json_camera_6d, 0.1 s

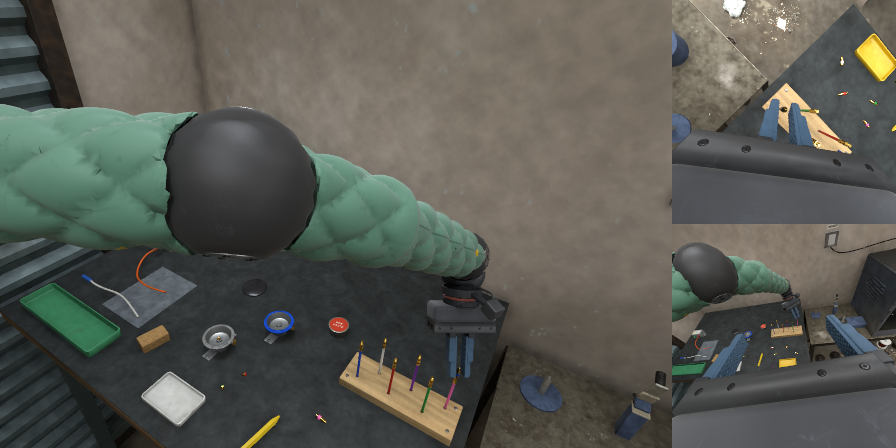R -25 122 117, 42 -14 90, 89 25 -38, 110. L 222 263 699, -3 100 5, -100 -2 -7, 15. Camera 727, 6 -84 -54
{"right": {"position": [-0.025, 0.122, 0.117], "rotation": [0.169, -0.957, -0.234, 0.891, 0.250, -0.379], "gripper": 0.110}, "left": {"position": [0.222, 0.263, 0.699], "rotation": [0.069, 0.050, -0.996, -0.997, -0.022, -0.070], "gripper": 0.015}}

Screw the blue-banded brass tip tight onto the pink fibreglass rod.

{"right": {"position": [-0.025, 0.122, 0.116], "rotation": [0.170, -0.957, -0.234, 0.891, 0.251, -0.378], "gripper": 0.110}, "left": {"position": [0.221, 0.263, 0.699], "rotation": [0.080, 0.053, -0.995, -0.997, -0.016, -0.081], "gripper": 0.003}}
